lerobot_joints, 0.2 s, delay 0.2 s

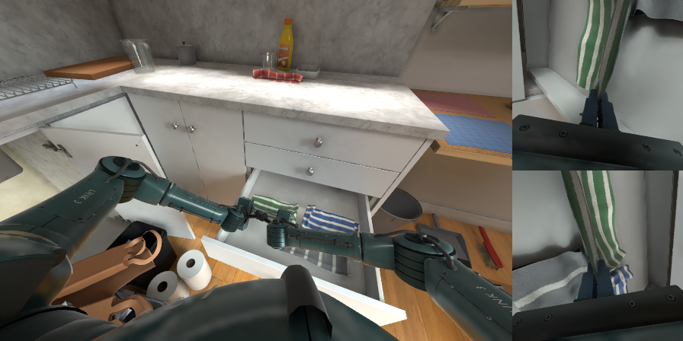R joints 55 10 -102 81 9 -76 15, 503 -16 536, 70 -11 -71, 70 -11 71, 3. L joints 70 30 -122 92 5 -50 18, 524 130 537, 70 -10 -70, -69 11 -71, 4. Torso joints 209. Base. Head 12 42. Camera 111 17 1144, 73 15 -67, 21 -98 0
{"right_j1.pos": 54.5, "right_j2.pos": 9.9, "right_j3.pos": -102.3, "right_j4.pos": 80.7, "right_j5.pos": 9.2, "right_j6.pos": -75.6, "right_j7.pos": 15.3, "right_grip.pos": 3, "left_j1.pos": 69.9, "left_j2.pos": 29.6, "left_j3.pos": -122.1, "left_j4.pos": 92.1, "left_j5.pos": 5.3, "left_j6.pos": -49.6, "left_j7.pos": 18.2, "left_grip.pos": 3, "t1.pos": 209.3, "forward.pos": 0.0, "left.pos": 0.0, "turn_left.pos": 0.0, "pan.pos": 12.0, "tilt.pos": 42.0}

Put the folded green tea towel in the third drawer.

{"right_j1.pos": 52.8, "right_j2.pos": 10.0, "right_j3.pos": -101.7, "right_j4.pos": 80.7, "right_j5.pos": 11.5, "right_j6.pos": -74.5, "right_j7.pos": 14.7, "right_grip.pos": 3, "left_j1.pos": 69.4, "left_j2.pos": 29.3, "left_j3.pos": -123.1, "left_j4.pos": 92.1, "left_j5.pos": 9.5, "left_j6.pos": -48.7, "left_j7.pos": 16.1, "left_grip.pos": 3, "t1.pos": 209.3, "forward.pos": -0.1, "left.pos": 0.0, "turn_left.pos": 0.0, "pan.pos": 12.1, "tilt.pos": 42.0}
